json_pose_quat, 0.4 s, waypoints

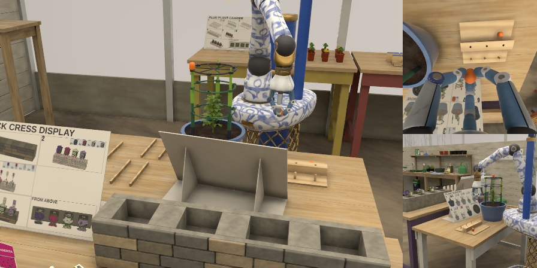R 390 260 254, 0 0 -100, 20 98 1, 15, tips 0 -15 146, 14 8 147, -13 7 145. Base. Camera 1744 838 769, -76 -53 -39, -57 82 0
{"arm": {"position": [0.390, 0.260, 0.254], "rotation": [0.002, 0.103, 0.995, 0.002], "gripper": 0.015, "thumb": [0.000, -0.015, 0.146], "index": [0.014, 0.008, 0.147], "middle": [-0.013, 0.007, 0.145]}, "base": [0.000, 0.000, 0.000]}

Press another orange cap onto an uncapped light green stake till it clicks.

{"arm": {"position": [0.367, 0.173, 0.373], "rotation": [-0.001, 0.124, 0.992, 0.000], "gripper": 0.000, "thumb": [0.000, -0.003, 0.140], "index": [-0.002, -0.003, 0.137], "middle": [0.001, 0.001, 0.137]}}
